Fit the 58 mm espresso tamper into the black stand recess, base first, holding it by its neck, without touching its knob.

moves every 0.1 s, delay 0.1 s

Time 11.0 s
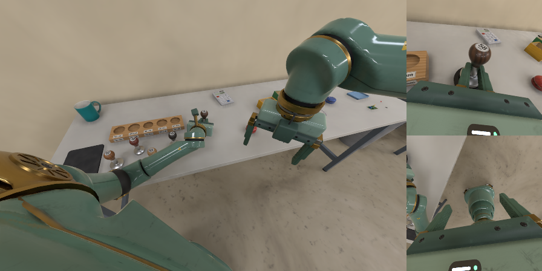C548 R540577302500600500587500450110e596520257 L498619383517535592598500482017e427611295

L500501499500500500500
hold
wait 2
L500499499
L501500498
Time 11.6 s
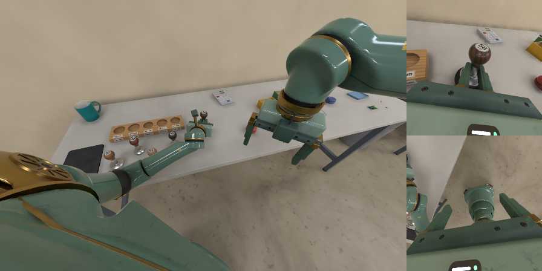C548 R540577302500600500587500450110e596520257 L498620384516535592598500483017e428611295

L501502498
L500503499
L500503500
L500503499
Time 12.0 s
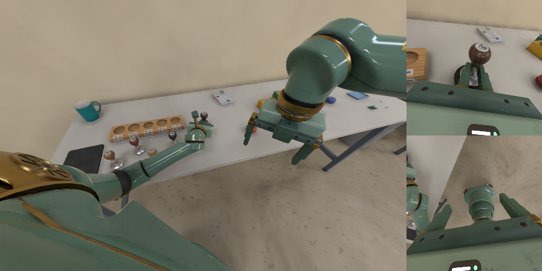C548 R540577302500600500587500450110e596520257 L498622384516535592598500483017e428612295

L500503499
L500503499
L500503499
L500503499
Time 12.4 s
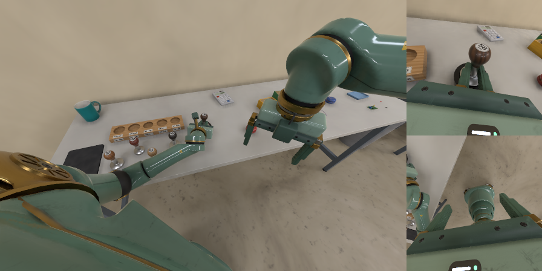C548 R540577302500600500587500450110e596520257 L498624384516535592598500483017e428612294

L500503499
L500503499
hold
hold
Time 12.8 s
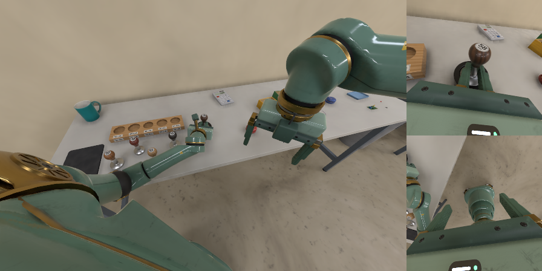C548 R540577303500600500587500450110e596520257 L498625384516534593598500483017e428612294

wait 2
L500500500500500500540
L500500500500500500540
L500500500500500500531
hold
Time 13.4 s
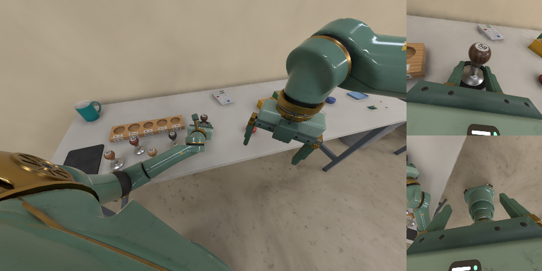C548 R540577302500600500587500450110e596520257 L498625384516534592598500483058e428612294

L499499498
L499497494
L498495489
L496491479
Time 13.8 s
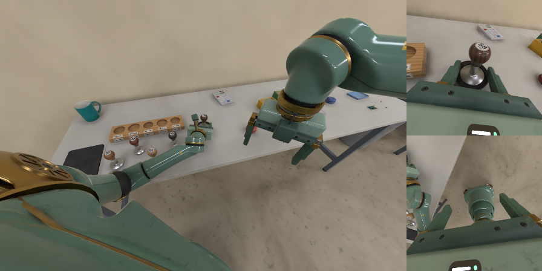C548 R540577303500600500587500450110e596520257 L498625383516534592598500483060e427612294

L494486469
L493479463
L492474462
L494472470
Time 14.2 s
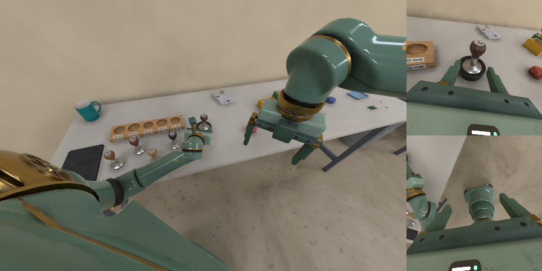C548 R540577303500600500587500450110e596520257 L496619371517535592598500482060e424614287

L496472479
L498478488
L499485494
L499492498
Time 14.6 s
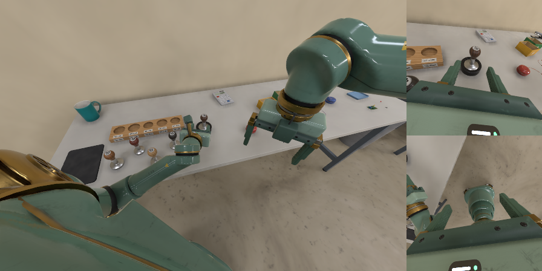C548 R540577303500600500587500450110e596520257 L494608361517535592598500482060e423616283

hold
L500499500
hold
hold
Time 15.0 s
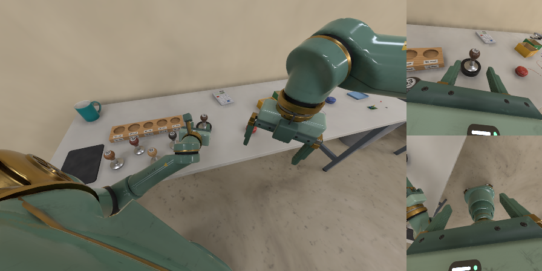C548 R540577303500600500587500450110e596520257 L494607361516534592598500482060e424616283

hold
hold
hold
hold
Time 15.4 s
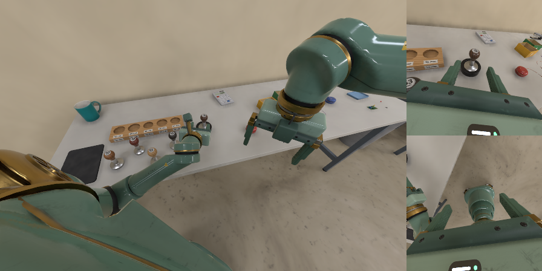C548 R540577303500600500587500450110e596520257 L494607361516534592598500483060e424616283

hold
hold
hold
hold
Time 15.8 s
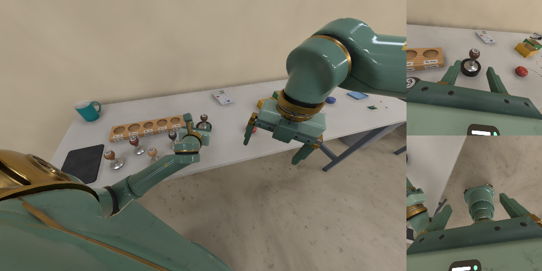C548 R540577303500600500587500450110e596520257 L494607361516534592598500483060e424616283

done
